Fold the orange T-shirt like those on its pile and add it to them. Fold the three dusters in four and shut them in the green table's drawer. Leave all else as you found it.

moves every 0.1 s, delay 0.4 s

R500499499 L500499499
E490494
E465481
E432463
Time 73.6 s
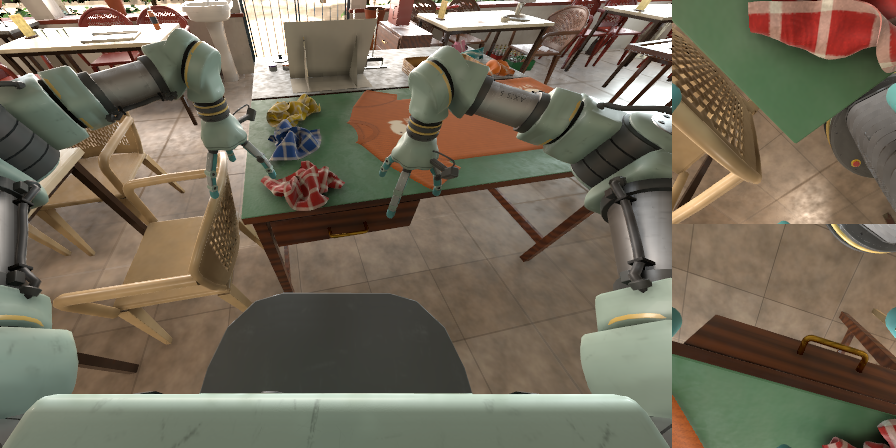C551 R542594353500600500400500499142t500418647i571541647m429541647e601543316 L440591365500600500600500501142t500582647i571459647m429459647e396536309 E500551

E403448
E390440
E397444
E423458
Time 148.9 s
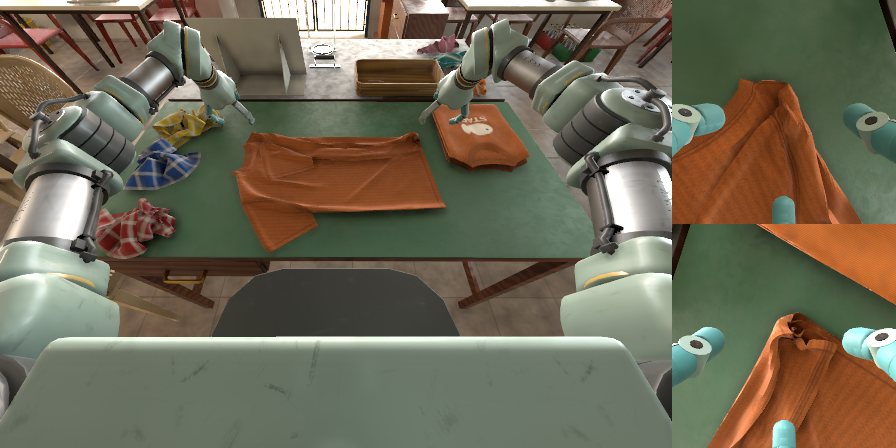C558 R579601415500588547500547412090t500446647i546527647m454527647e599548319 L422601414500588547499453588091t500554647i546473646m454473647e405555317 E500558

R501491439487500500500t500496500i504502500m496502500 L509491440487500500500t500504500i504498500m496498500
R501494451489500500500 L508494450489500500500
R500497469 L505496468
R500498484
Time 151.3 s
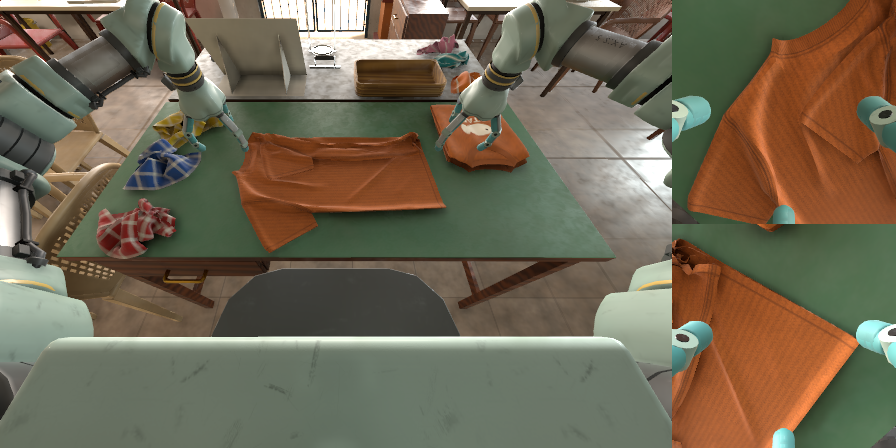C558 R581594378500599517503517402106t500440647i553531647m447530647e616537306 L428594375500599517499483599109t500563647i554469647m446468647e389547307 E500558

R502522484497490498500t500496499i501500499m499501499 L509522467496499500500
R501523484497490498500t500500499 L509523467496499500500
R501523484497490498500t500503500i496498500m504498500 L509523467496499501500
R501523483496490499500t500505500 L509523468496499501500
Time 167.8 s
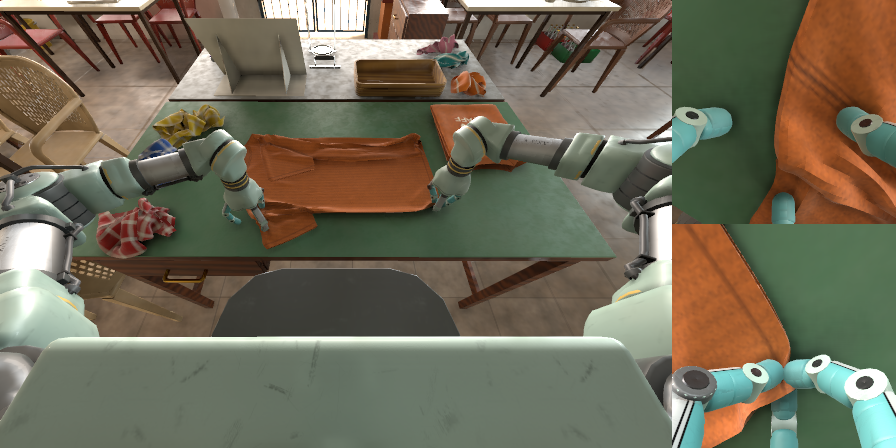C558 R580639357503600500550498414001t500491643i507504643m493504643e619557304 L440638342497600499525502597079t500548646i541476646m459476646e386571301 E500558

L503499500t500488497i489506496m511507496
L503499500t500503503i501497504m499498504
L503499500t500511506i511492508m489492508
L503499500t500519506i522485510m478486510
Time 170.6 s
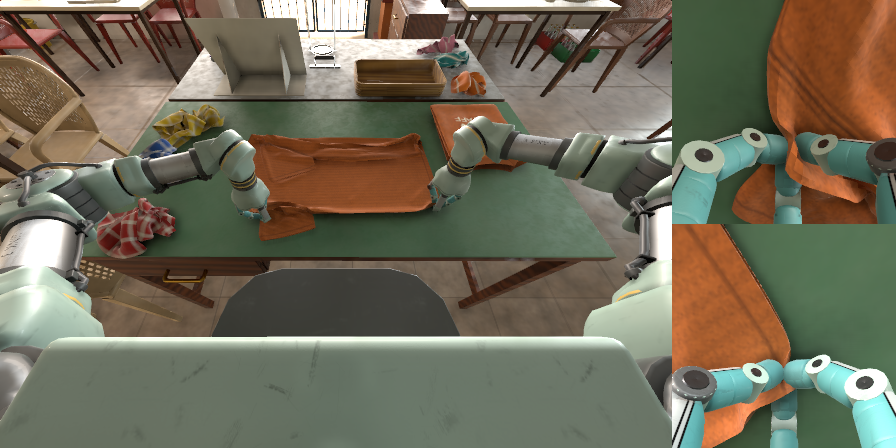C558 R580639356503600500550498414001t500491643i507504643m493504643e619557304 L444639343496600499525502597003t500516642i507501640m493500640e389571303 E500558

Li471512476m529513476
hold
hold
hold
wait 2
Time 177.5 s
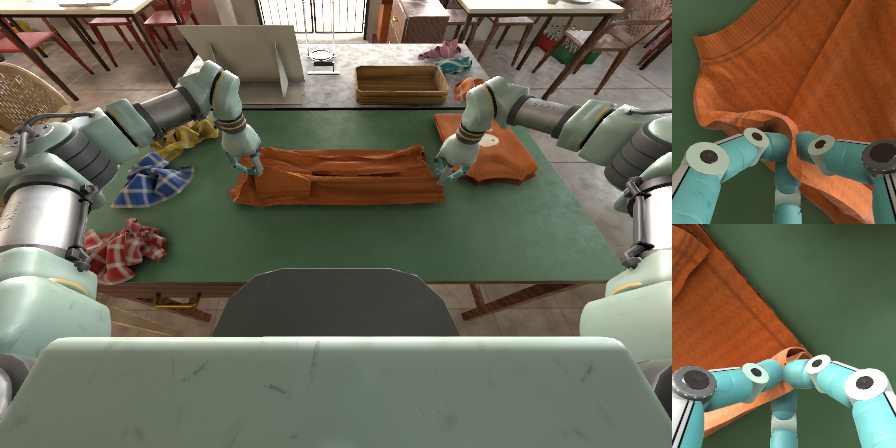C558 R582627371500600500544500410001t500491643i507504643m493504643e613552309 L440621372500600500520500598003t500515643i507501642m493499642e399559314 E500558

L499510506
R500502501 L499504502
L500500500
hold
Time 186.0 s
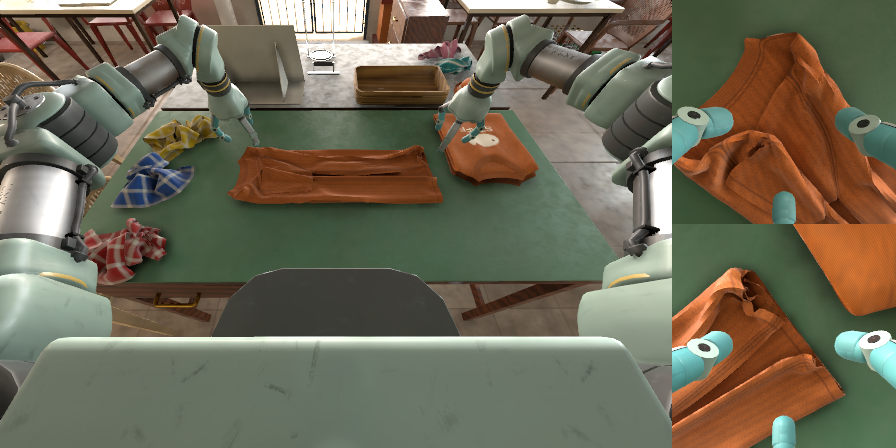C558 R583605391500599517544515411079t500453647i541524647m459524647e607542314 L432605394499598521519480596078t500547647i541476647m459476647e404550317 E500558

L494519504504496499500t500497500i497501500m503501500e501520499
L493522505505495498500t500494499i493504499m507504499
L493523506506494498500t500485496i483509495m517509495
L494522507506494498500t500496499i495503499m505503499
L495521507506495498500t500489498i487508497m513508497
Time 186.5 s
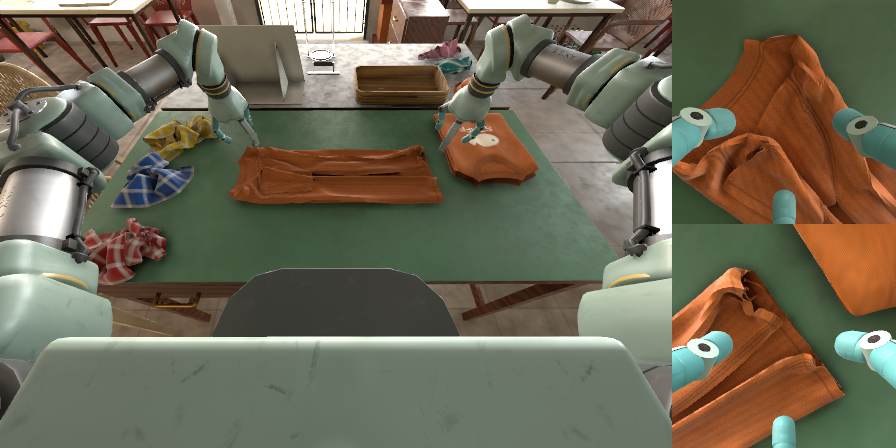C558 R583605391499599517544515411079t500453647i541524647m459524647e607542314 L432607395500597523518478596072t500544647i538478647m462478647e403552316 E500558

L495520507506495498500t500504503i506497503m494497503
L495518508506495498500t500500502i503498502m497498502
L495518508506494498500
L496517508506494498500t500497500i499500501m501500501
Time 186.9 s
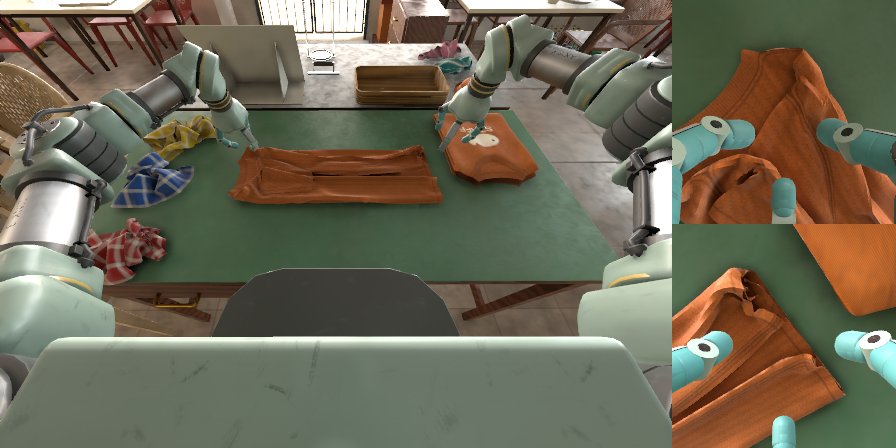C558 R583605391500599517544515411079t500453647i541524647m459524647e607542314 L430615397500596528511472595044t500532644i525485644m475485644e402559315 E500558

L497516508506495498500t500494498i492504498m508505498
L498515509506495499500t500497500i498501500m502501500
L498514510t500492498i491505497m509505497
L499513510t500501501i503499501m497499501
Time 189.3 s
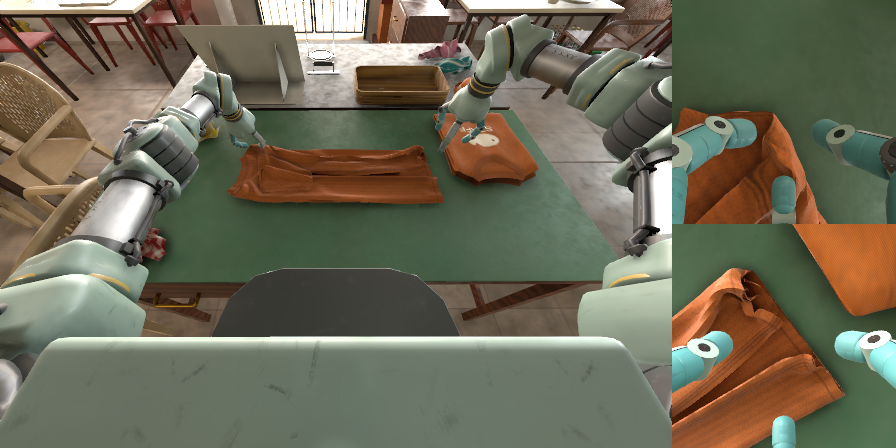C558 R583605391499599517544515411079t500453647i541524647m459524647e607542314 L427628417500592539499461592045t500530647i526485646m473484646e424565323 E500558

L508476481
L504487489
hold
hold
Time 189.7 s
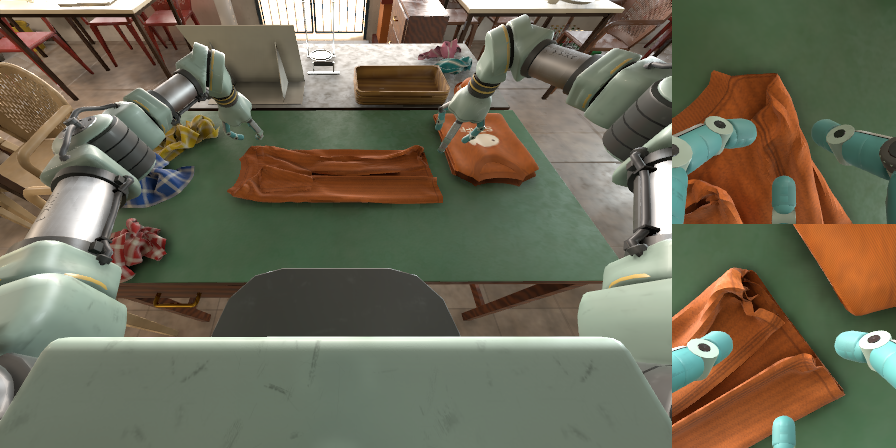C558 R583605391499599517544515411079t500453647i541524647m459524647e607542314 L430613408499593536499464593045t500530647i526485646m473484646e410559319 E500558

hold
hold
B500498500
B500493500
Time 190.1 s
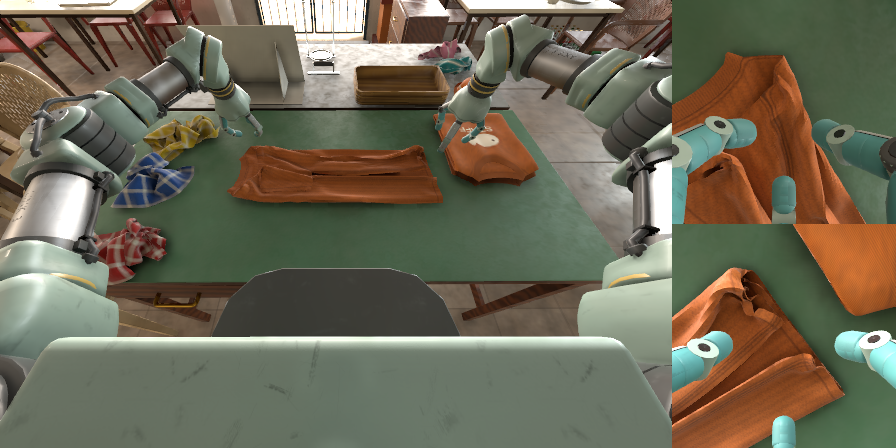C558 R583605391499599517544515411079t500453647i541524647m459524647e607542314 L432607404499594534499466594045t500530647i526485646m473484646e406556318 E500558

B500484500
L502498499500500500500 B501475500
B501467500
B501460500
B502453500
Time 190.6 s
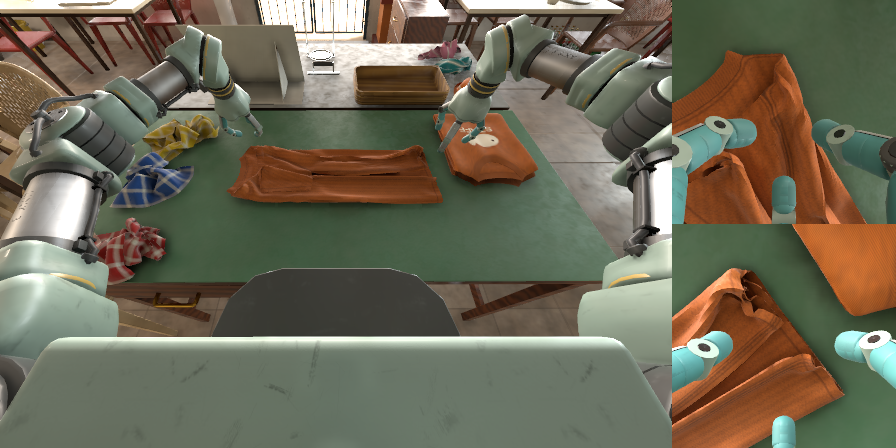C558 R583605391500599517544515411079t500453647i541524647m459524647e608542314 L433607404500594534499466594045t500530647i526485646m473484646e407555318 E500558

B502447500
B502442500
B502437500
B502434499
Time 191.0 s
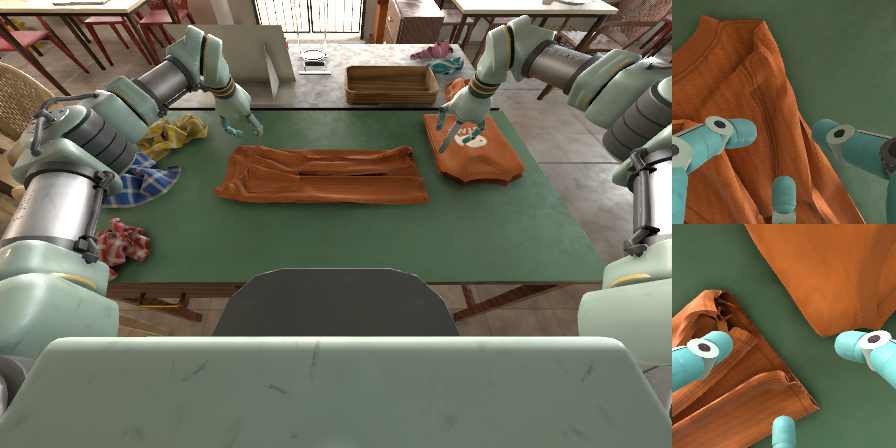C558 R583605391500599517544515411079t500453647i541524647m459524647e608542314 L433608404500594534499466594045t500530647i526485646m473484646e407555318 E500558

B502432499
B502431500
B502430500
B502431500
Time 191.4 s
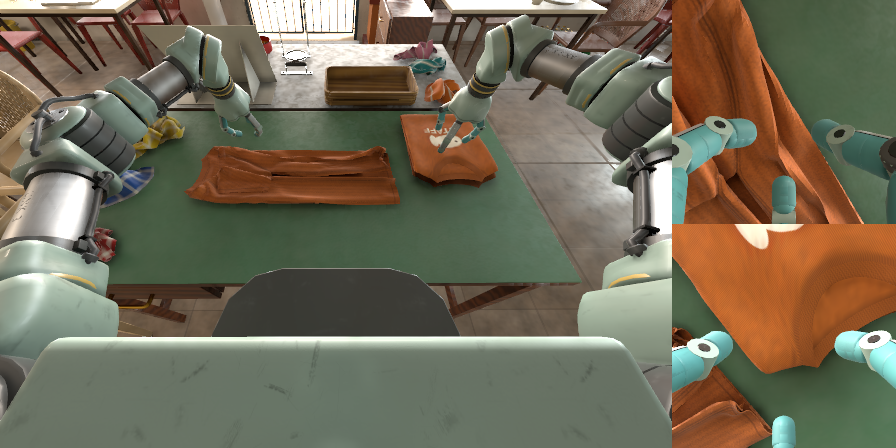C558 R583605391500599517544515411079t500453647i541524647m459524647e607542314 L433607404500594534499466594045t500530647i526485646m473484646e407556318 E500558

B502433499
B502437500
B501441500
B501446500
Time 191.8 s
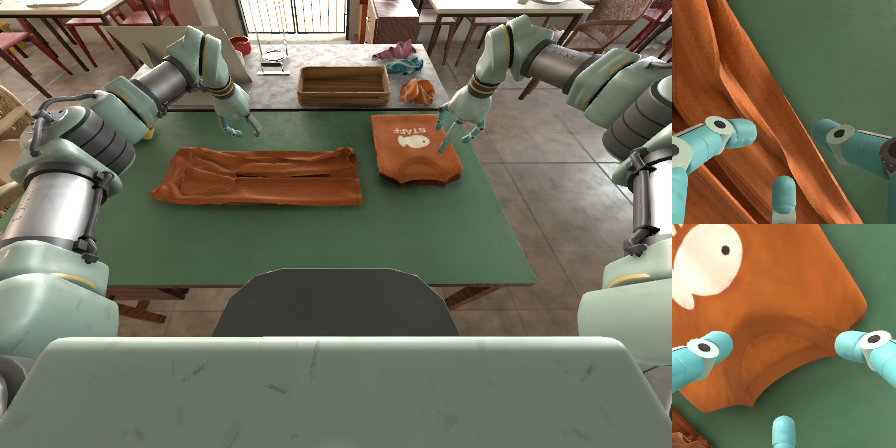C558 R583605391500599517544515411079t500453647i541524647m459524647e606542314 L432607404500594534499466594045t500530647i526485646m473484646e406556318 E500558

B501451500
B502458500
B502465500
B501473500
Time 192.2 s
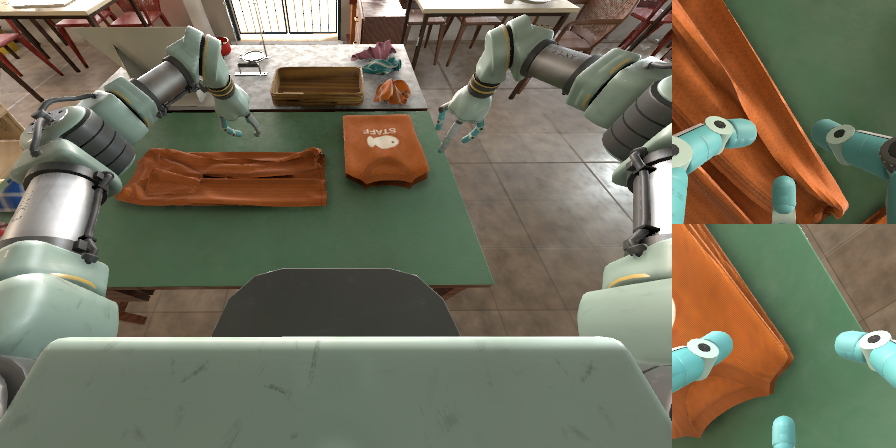C558 R582605391499599517544516411079t500453647i541524647m459524647e606542314 L432607404499594534499466594045t500530647i526485646m473484646e405556318 E500558

B500482500
B500491500
hold
hold
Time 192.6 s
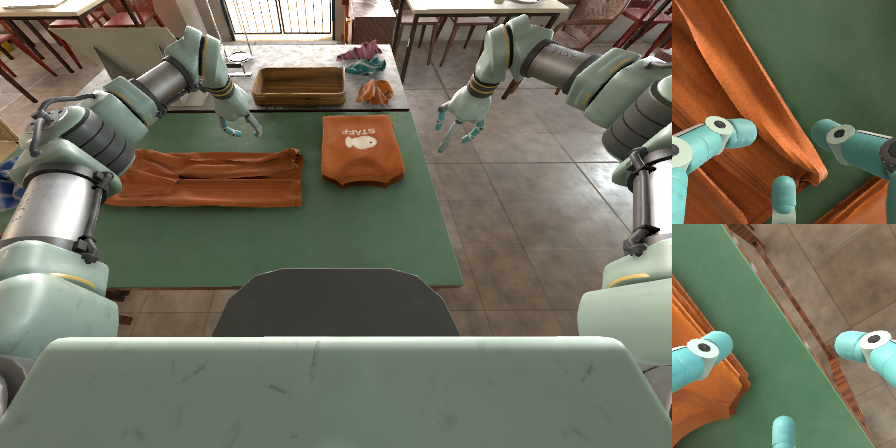C558 R582605391499599517544516411079t500453647i541524647m459524647e605542314 L432607404499594534499466594045t500530647i526485646m473484646e405556318 E500558

hold
hold
hold
hold
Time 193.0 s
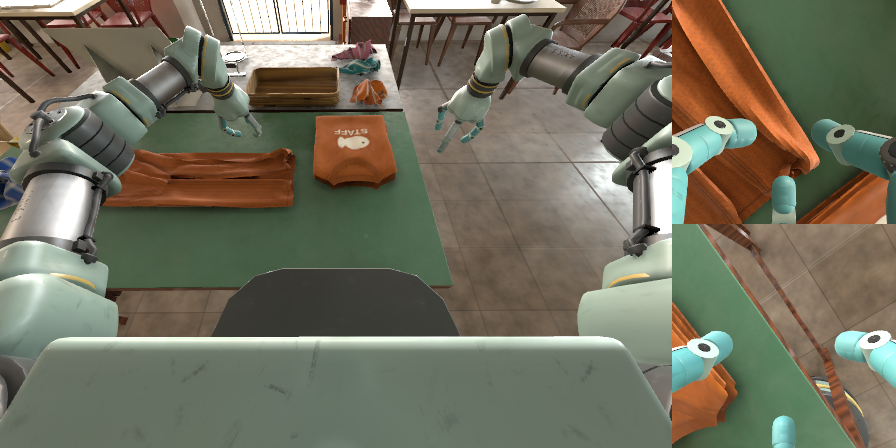C558 R582605391499599517544516411079t500453647i541524647m459524647e606542314 L432607404500594534499466594045t500530647i526485646m473484646e405556318 E500558

hold
hold
hold
R492499495 L502499499500499500500t500501500
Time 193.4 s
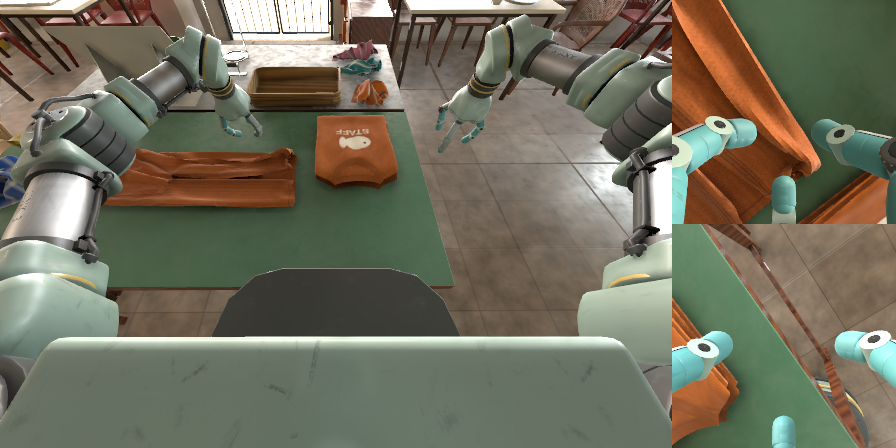C558 R583605391500599517544515411079t500453647i541524647m459524647e607542314 L432607404500594534499466594045t500530647i526485646m473484646e406556318 E500558

R483499492t500501500i499499500m501500500 L506500499500498499500i501499500m499500500
R470499487i499500500 L510500500501497499500t500501500
R460498484 L513501500501495498500t500502500i502499500m499499500
R453499481t500505499i494497499m506496499 L515501501501495498500
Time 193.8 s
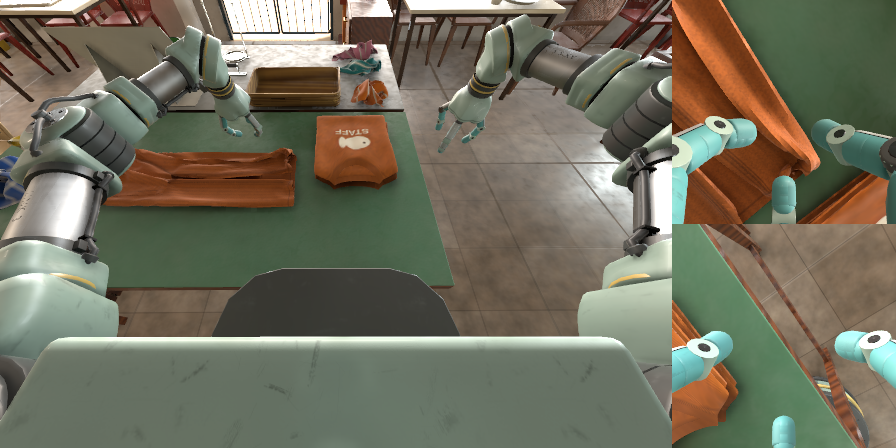C558 R583605391500599517544515411079t500453647i541524647m459524647e607542314 L432607404500594534499466594045t500530647i526485646m473484646e406556318 E500558

R451499481t500502500i498499500m502498500 L515502501501494498500m499499500
R451500481t500507499i491495499m508495499 L514502501501494498500t500501500i501499500
R451500481t500501500i499499500m501499500 L514503501501494498500t500501500i501499500m498499500
R451501482i501500500m499501500 L514503501500495498500t500501500
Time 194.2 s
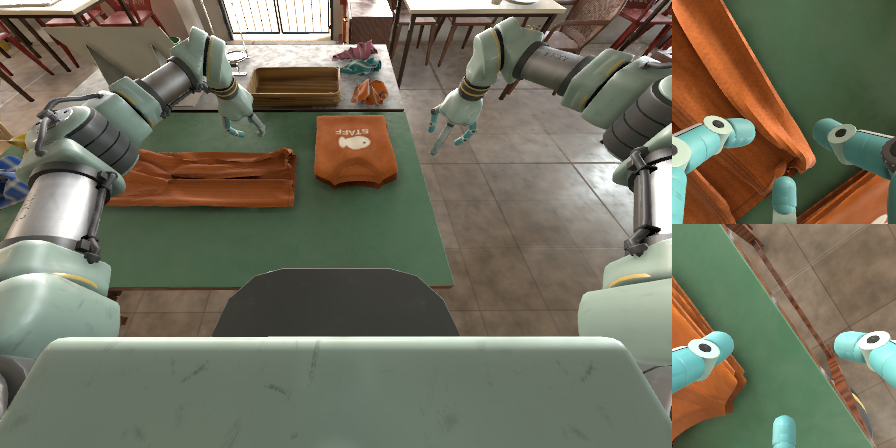C558 R575605388500599517544515411078t500453647i540524647m459524647e606541314 L435608404500594535495465594047t500531647i527484646m473484646e407556318 E500558

R451501482i503501500m498501500 L514503501500495498500t500502500i501499500
R451502482 L514503501501494498500t500501500
R451502482t500501500i499500500m501500500 L514503501501494498500t500502500i501499500m499500500
R452502483t500504499i494497499m505497499 L513503501501494498500t500501500
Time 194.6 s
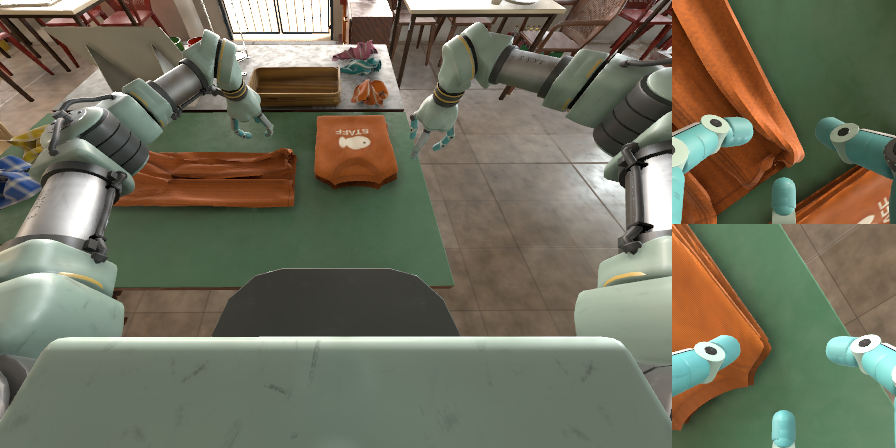C558 R559605382500599517544516411065t500459646i534520646m465520646e603541316 L440609405499594535488465593050t500533647i529484647m472483646e411557320 E500558

R452502484t500502500i498499500m502499500 L513503501501495497500t500501500i502499500m499499500
R452502484t500506499i493496499m508496499 L512503501501495497500t500501500m499499500
R452503484t500500501i501500501m500500501 L512504501501494498500m498499500
R452503484 L511504501501494498500t500501500
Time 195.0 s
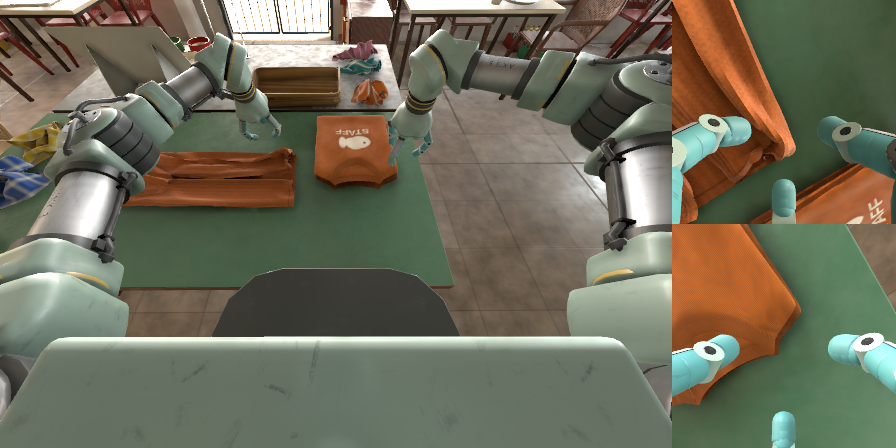C558 R541606376500599517544515411068t500458646i537521646m463521646e594541321 L445611406499593536481465592053t500535647i530483647m470483647e415558321 E500558

R452503485t500499501i502501501m498501501 L512504501501494498500t500502500i501500500
R453503486 L511504501501495498500
R453503486i499500500m501499500 L511504501501495498500i501499500m499499500
R453504486t500501500m501500500 L511504501500494498500i501499500
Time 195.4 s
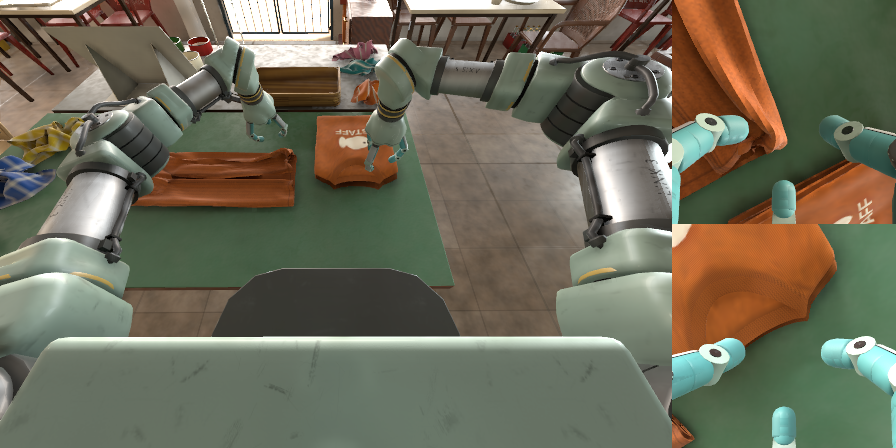C558 R528607372500599517544515411058t500462646i532518646m469518646e587542324 L448612407500593536475465590056t500536647i531482647m469482647e417559322 E500558

R453504486500499500500 L511504501500494498500
R453506487 L510505501500494498500
R453508487499498500500 L509505501501494498500
R453511488499497500500 L509506501501494498500
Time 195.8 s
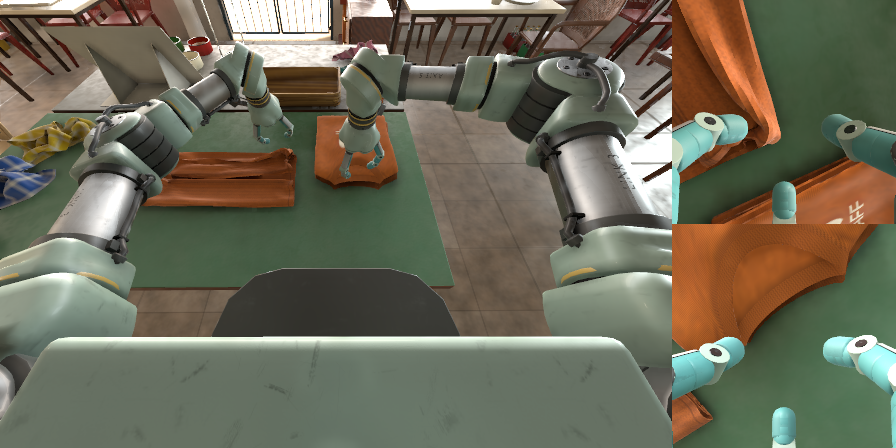C558 R512609367500599517544515411061t500461647i534519647m467519647e576542327 L452614408500593537469464588058t500538647i532482647m468482647e420561323 E500558

R454514488499496500500 L509506501500494497500
R454516489499496499500 L509506501500494497500
R455518489 L509506501500494497500
R454519489499497500500 L509507500500494498500
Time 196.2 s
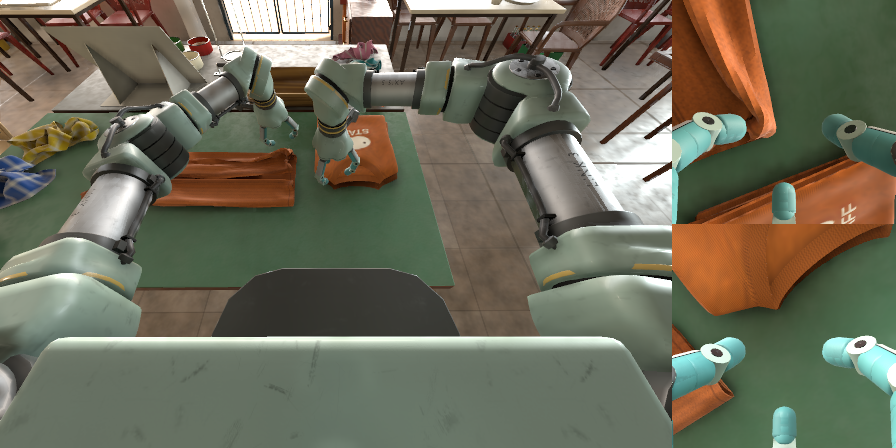C558 R497611363500599517545515412060t500462647i533519647m467519647e563544329 L455616409499593537462465586059t500538647i533481647m467481647e424562324 E500558

R456519490500497500500 L508507500500494498500e515502503
R462517491500497500500 L507505500500495498500e513499503
R471514493500498500500 L505503500501496499500
R483508495 L504501500
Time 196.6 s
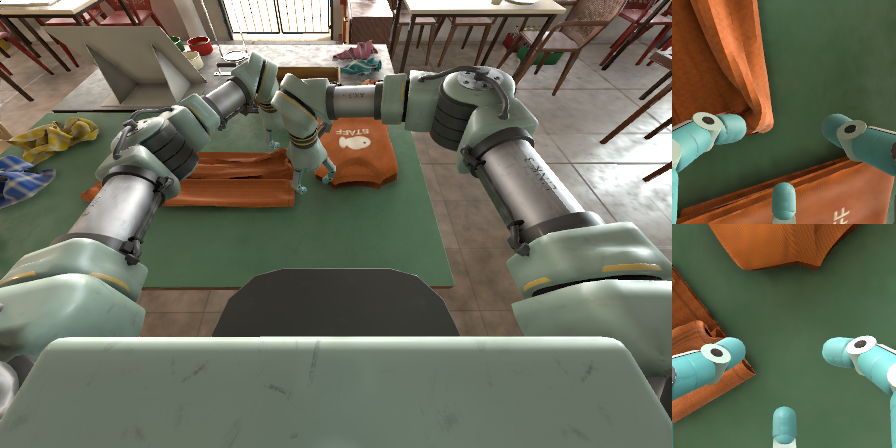C558 R480617359500599515548513413060t500462647i533519647m467519647e544549329 L458619410500593537454467582059t500538647i533481647m467481647e428564324 E500558

R492503497500499500500
L502499498500500500500
hold
hold
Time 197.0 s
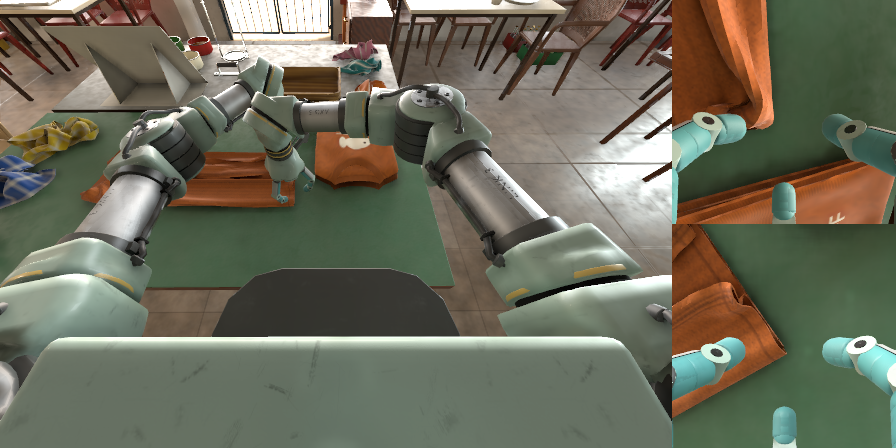C558 R469623357500599514551512415060t500462647i533519647m467519647e535552327 L460621411500593537449468580059t500538647i533481647m467481647e430564325 E500558

L500498498
hold
hold
R502498499 L501497498
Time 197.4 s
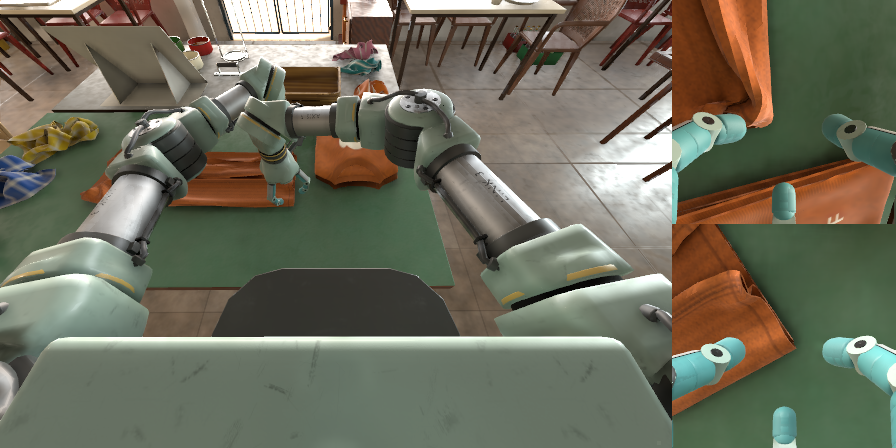C558 R466624356500599514552512415060t500462647i533519647m467519647e532553326 L461621411499593537449467579059t500538647i533481647m467481647e430564325 E500558

R503498499
hold
L501498498
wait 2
R501504499t500501500m500499500 L501503499t500499500
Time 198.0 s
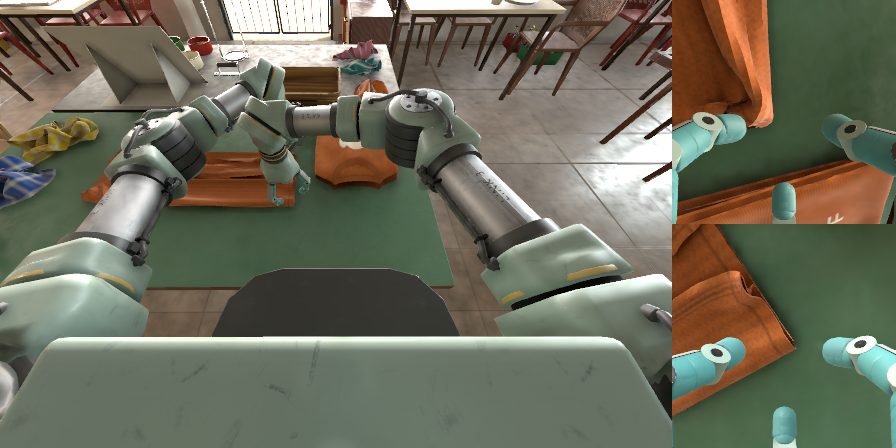C558 R467624357500599514552512415060t500462647i533519647m467519647e532553326 L461621411499593537449468580059t500538647i533481647m467481647e430564325 E500558

R501509499i499499500m501499500 L501507499i500501500
R500517499t500505499i494496499m506496499 L501514500t500495499i494504499m506504499
R500521500t500503500i498498500m502499500 L501517500t500497500i497502500m503502500
R500523500t500507498i492495498m508495498 L501519500t500494498i493504498m507504498
R501521499t500500501i501501500m499501500 L501518500t500486496i484509494m516509494
R501517499t500499500 L501515499t500501500i501499500m499499500
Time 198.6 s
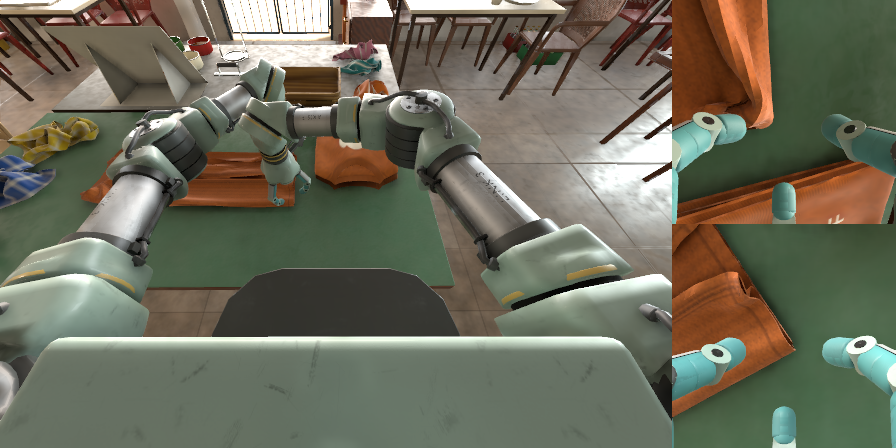C558 R467625357500599514552512415060t500462647i533519647m467519647e533554326 L461622411499593537449468579059t500537647i533481647m467481647e430564325 E500558

R501514498t500497501i503502501 L500512498i505497502m495497502
R501511499m498501501 L500510498
R501510498 L500509498t500503501
R501507499 L501506498
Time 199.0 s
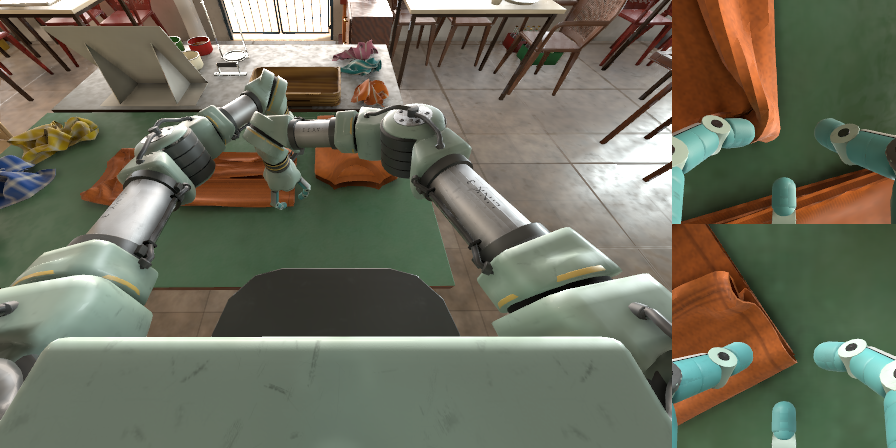C558 R466632357500599514552512415047t500468646i527515646m473516646e531559325 L461628412499593537449468580042t500530645i525486645m475486645e433568325 E500558

hold
L501501498
hold
hold
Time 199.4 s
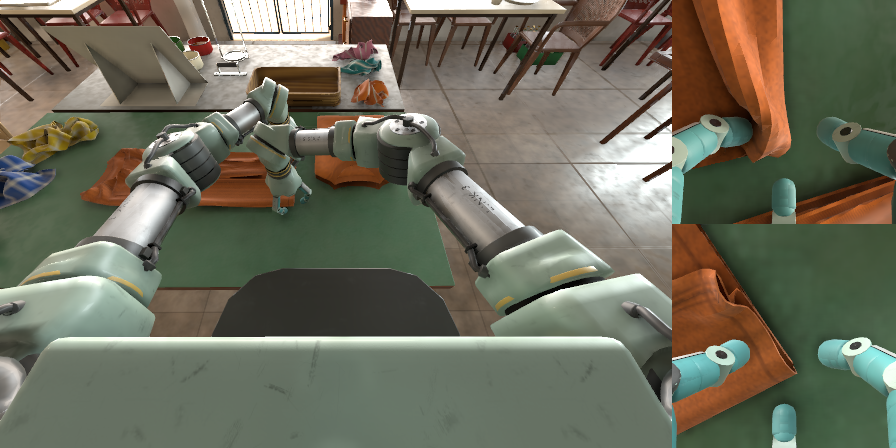C558 R466637357500599514552512415054t500465647i530518647m469518647e531562325 L460633412499593537449468580051t500534646i529483646m471483646e434570324 E500558

hold
L501498498
hold
R501501499t500503499i497498499m502498499 Lt500498499i497502499m503502499
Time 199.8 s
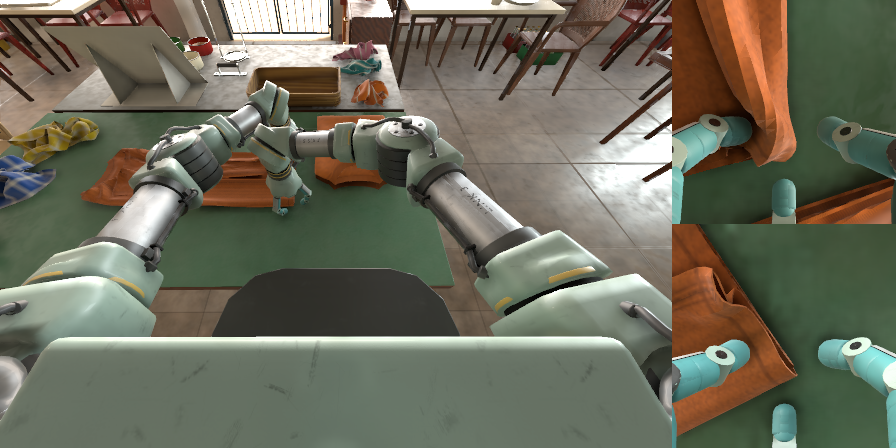C558 R466638357500599514552512415054t500465647i530518647m470518646e531562325 L460634412499593537449468579052t500534646i529483647m471483646e435571325 E500558

R500501499t500510498i488493497m511493497 L499499498t500491497i488507496m512507496
R499501500t500517494i479488491m520488492 L498500498t500499500i498501500m501501500
R499500500t500526489i469482483m531482484 L498501498t500490498i488507496m512507496
R498499499t500518493i479488490m521488490 L498500497t500501502i502499502m499499502
Rt500489506i514508508m487507508 L498500497t500497500i495503499m505503499
R499499499t500483509i517512510m484512510 L498500497t500490497i486508495m513508495
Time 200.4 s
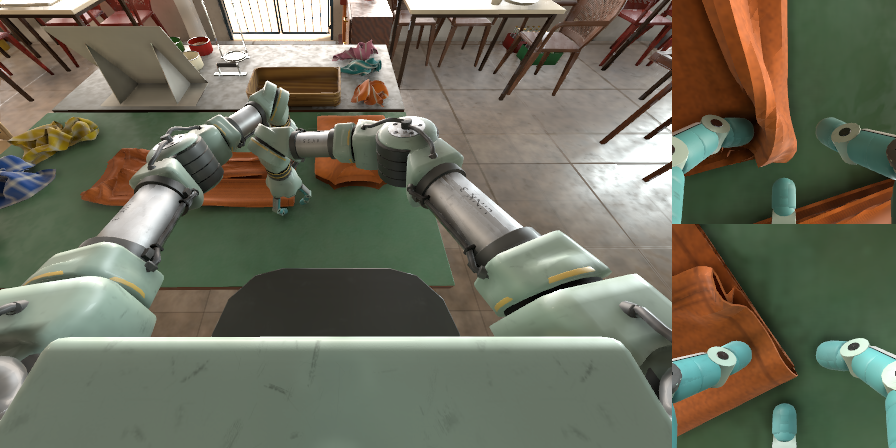C558 R466638357500599514552512415047t500468646i527516646m473516645e530563325 L460634412499593537449468580045t500532645i526485646m474485645e435571325 E500558

R499499499t500483507i518513509m482512509 Lt500499500i499500500m501501500
R498499499t500497502i505503503m495503503 L499500498t500492498i491505497m509505497
Rt500503500i499499501m497502502 L499500498t500503503i508495504m493496504
R498501498t500466499i495497499m500499501 L498500498t500500502i504497503m496498503
